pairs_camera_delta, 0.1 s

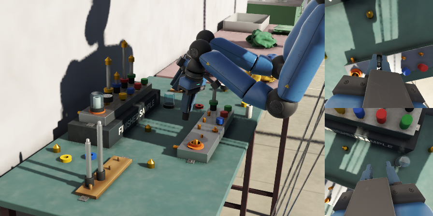R 53 -93 1754, -53 81 24, -12 -35 93, 41. L 87 -1 1535, -18 86 48, 70 -23 68, 14. Base. Camera 655, 3 -94 -35

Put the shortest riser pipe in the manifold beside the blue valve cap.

R: position x=-13 y=-14 z=+53 rotation rx=-0.3 ry=+7.6 rz=+5.6 | L: position x=+35 y=-10 z=+39 rotation rx=-1.8 ry=+7.1 rz=+0.8 grip=-14 | base forward=+0 left=+0 turn_left=+0.0
